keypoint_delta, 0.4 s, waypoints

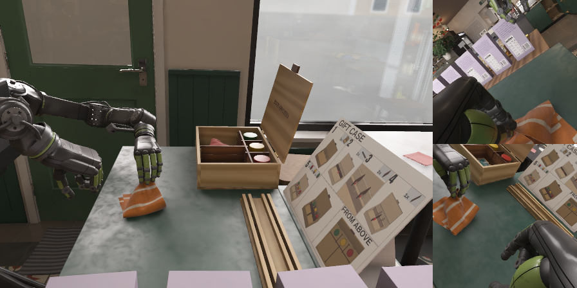R -270 364 595, -9 98 16, 87 0 49, 19, tips 15 23 124, 15 71 126, 6 44 74, -10 41 66, -22 39 59. L -198 472 842, 12 88 -45, -22 47 85, 0, tips 11 -42 125, 20 -45 124, 4 -51 127, -13 -48 121, -28 -49 109. Base. Camera 1347, 1 38 92, 100 -4 0

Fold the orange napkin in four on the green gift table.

R500500500496500498504500502t500499500i500500500m500500500r500500500l501500500 L498521519504494485503492486t506479492i499506497m501509495r500500500l500500500 B500500500
